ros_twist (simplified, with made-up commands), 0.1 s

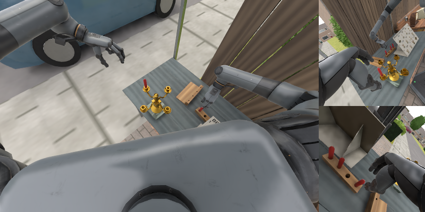R 355 -396 168, 0 0 -100, -64 77 0, 36, tips 17 20 123, 26 73 125, 6 73 124, -13 40 67. L 553 128 447, -25 -19 -95, 0 98 -20, 67, tips 17 -5 124, 27 -88 125, 6 -88 125, -13 -41 67. Base. Head -11 66. Camera 109 -12 834, 40 -8 -91, -19 -98 0

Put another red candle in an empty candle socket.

right_twist: {linear: {x: -0.006, y: -0.001, z: -0.067}, angular: {x: 0.00, y: 0.00, z: 0.00}}
right_gripper: {position: 0.037}
right_thumb: {thumb_x: 0.000, thumb_y: 0.000, thumb_z: 0.000}
right_index: {index_x: 0.000, index_y: 0.000, index_z: 0.000}
right_middle: {middle_x: 0.000, middle_y: 0.000, middle_z: 0.000}
right_ring: {ring_x: 0.000, ring_y: 0.000, ring_z: 0.000}
left_twist: {linear: {x: 0.000, y: 0.000, z: 0.000}, angular: {x: 0.00, y: 0.00, z: 0.00}}
left_gripper: {position: 0.067}
left_thumb: {thumb_x: 0.000, thumb_y: 0.000, thumb_z: 0.000}
left_index: {index_x: 0.000, index_y: 0.000, index_z: 0.000}
left_middle: {middle_x: 0.000, middle_y: 0.000, middle_z: 0.000}
left_ring: {ring_x: 0.000, ring_y: 0.000, ring_z: 0.000}
cmd_vel: {linear: {x: 0.000, y: 0.000}, angular: {z: 0.00}}
head: {pan: 0.00, tilt: 0.00}
